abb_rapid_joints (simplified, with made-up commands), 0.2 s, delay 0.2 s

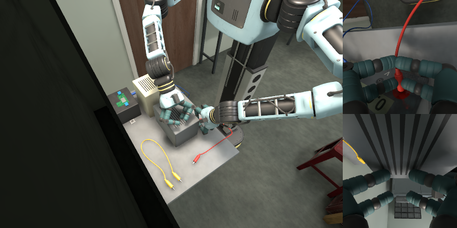R joints 80 -7 -104 61 -69 40 51, 447 229 120, -4 63 -78, -100 -8 -2, 22, tips 19 -20 110, 19 19 109, -19 17 109, -19 -17 109. L joints 75 77 -116 118 98 -33 -69, 336 205 32, 6 -54 -84, 10 84 -53, 0, tips 19 1 106, 19 -9 109, -19 -10 108, -19 9 108. Torso joints 789. Base. Camera 627 531 662, -25 -54 -81, -88 48 -4
T_ROB_R: MoveAbsJ [79.7,-7.1,-103.8,61.0,-69.4,39.9,51.2], v10, fine, tool0;
T_ROB_R: g_MoveTo 22.3;
T_ROB_R: Set_thumb [18.6,-19.6,110.4];
T_ROB_R: Set_index [18.6,19.0,109.5];
T_ROB_R: Set_middle [-18.6,16.9,109.0];
T_ROB_R: Set_ring [-18.6,-17.4,109.1];
T_ROB_L: MoveAbsJ [74.6,77.0,-116.0,118.5,98.1,-33.5,-69.4], v10, fine, tool0;
T_ROB_L: g_MoveTo 0.0;
T_ROB_L: Set_thumb [18.6,0.6,106.4];
T_ROB_L: Set_index [18.6,-9.5,109.0];
T_ROB_L: Set_middle [-18.6,-9.7,108.5];
T_ROB_L: Set_ring [-18.6,9.4,108.3];
Set_torso [788.6];
Set_base [0.0,0.0,0.0];

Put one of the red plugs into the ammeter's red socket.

T_ROB_R: MoveAbsJ [77.5,-7.5,-103.5,59.3,-68.8,39.7,49.3], v50, fine, tool0;
T_ROB_R: g_MoveTo 29.2;
T_ROB_R: Set_thumb [18.6,-18.2,112.2];
T_ROB_R: Set_index [18.6,28.1,115.0];
T_ROB_R: Set_middle [-18.6,17.1,109.2];
T_ROB_R: Set_ring [-18.6,-17.7,109.3];
T_ROB_L: MoveAbsJ [75.0,75.5,-114.7,116.0,100.9,-35.0,-71.4], v50, fine, tool0;
T_ROB_L: Set_thumb [18.6,-9.6,95.9];
T_ROB_L: Set_index [18.6,4.1,99.4];
T_ROB_L: Set_middle [-18.6,9.1,91.4];
T_ROB_L: Set_ring [-18.6,-9.3,91.4];
Set_torso [787.5];
